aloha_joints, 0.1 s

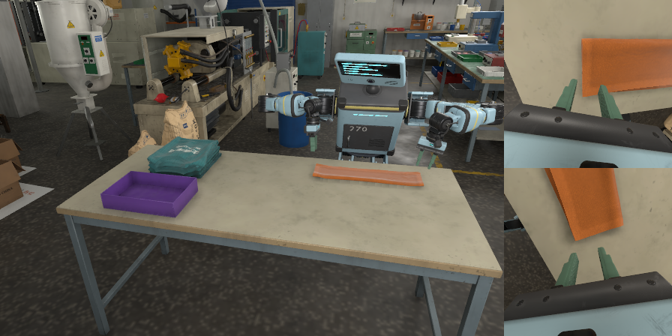R joints 136 66 -88 131 97 -89 -20, 422 -263 109, 15 8 -99, 99 -9 14, 37. L joints 138 60 -98 119 103 -82 45, 459 242 82, 1 -17 -99, -23 -96 16, 40. Torso joints 302. Base. Camera 2094 -105 788, -87 -25 -43, -26 96 -3
[2.406, 1.038, -1.706, 2.070, 1.793, -1.428, 0.784, 0.36, 2.376, 1.154, -1.535, 2.284, 1.689, -1.559, -0.346, 0.34, 0.302, 0.000, 0.000, 0.000]

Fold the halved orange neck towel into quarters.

[2.391, 1.035, -1.711, 2.059, 1.788, -1.413, 0.889, 0.36, 2.376, 1.154, -1.535, 2.284, 1.689, -1.559, -0.346, 0.34, 0.302, 0.000, 0.000, 0.000]
